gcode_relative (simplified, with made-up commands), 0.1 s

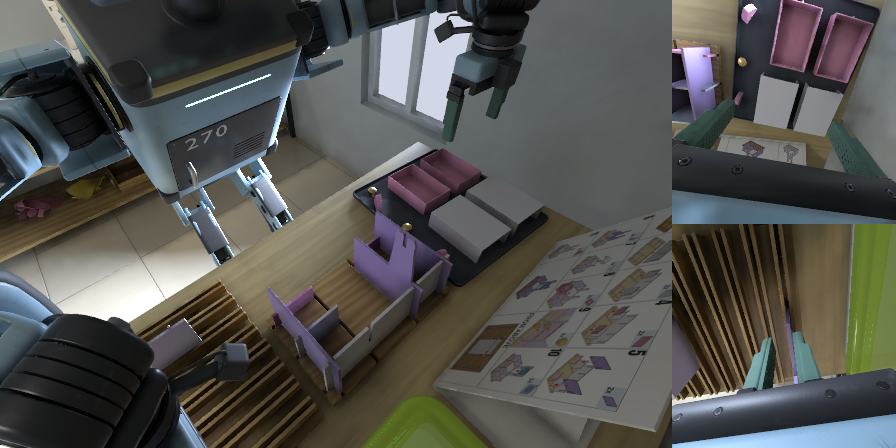R 587 -322 892, 5 1 -100, 100 8 5, 22. L 495 292 999, 0 0 -100, 10 99 0, 110. Base. Camera 746 -237 1322, -53 43 -73, 66 75 -4

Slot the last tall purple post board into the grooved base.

T1 G91 G1 X1.9 Y-4.5 Z0.0 A0.0 B0.2 C-0.9 S21.8
